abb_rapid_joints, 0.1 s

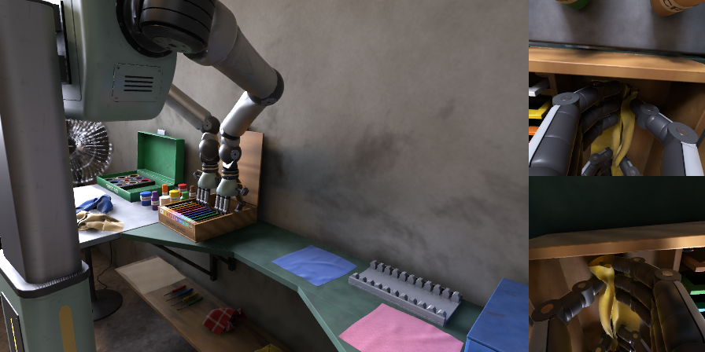R joints 74 -9 -117 61 -61 -3 -12, 490 76 22, 0 0 -100, -100 8 0, 11, tips 0 -25 143, 23 4 144, 0 4 144, -23 4 144. L joints 79 30 -120 87 -53 -9 -38, 502 191 23, 1 -1 -100, 100 -9 2, 11, tips 0 24 145, 23 -4 144, 0 -4 144, -23 -4 144. Torso joints 886. Base. Camera -295 -742 454, 74 63 -24, 65 -76 2
T_ROB_R: MoveAbsJ [73.8,-9.1,-117.2,60.5,-60.7,-2.8,-12.3], vmax, fine, tool0;
T_ROB_R: g_MoveTo 10.9;
T_ROB_R: Set_thumb [0.0,-24.9,142.8];
T_ROB_R: Set_index [23.0,3.7,143.8];
T_ROB_R: Set_middle [0.0,3.7,144.2];
T_ROB_R: Set_ring [-23.0,4.1,144.1];
T_ROB_L: MoveAbsJ [78.8,29.8,-120.3,87.4,-53.0,-8.9,-37.6], vmax, fine, tool0;
T_ROB_L: g_MoveTo 10.8;
T_ROB_L: Set_thumb [0.0,24.2,145.0];
T_ROB_L: Set_index [23.0,-4.3,144.2];
T_ROB_L: Set_middle [0.0,-4.3,144.2];
T_ROB_L: Set_ring [-23.0,-4.3,144.2];
Set_torso [885.6];
Set_base [0.0,0.0,0.0];

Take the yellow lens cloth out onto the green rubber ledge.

T_ROB_R: MoveAbsJ [73.7,-9.1,-117.3,60.4,-60.7,-2.8,-12.4], vmax, fine, tool0;
T_ROB_R: g_MoveTo 6.0;
T_ROB_R: Set_thumb [0.0,-19.5,144.5];
T_ROB_R: Set_index [23.0,4.1,144.0];
T_ROB_R: Set_middle [0.0,3.9,144.0];
T_ROB_R: Set_ring [-23.0,3.7,143.8];
T_ROB_L: MoveAbsJ [78.7,29.7,-120.4,87.1,-53.1,-8.5,-37.7], vmax, fine, tool0;
T_ROB_L: g_MoveTo 8.1;
T_ROB_L: Set_thumb [0.0,21.4,144.9];
T_ROB_L: Set_index [23.0,-4.2,144.2];
T_ROB_L: Set_middle [0.0,-4.3,144.3];
T_ROB_L: Set_ring [-23.0,-4.2,144.2];
Set_base [-0.1,-0.1,0.0];
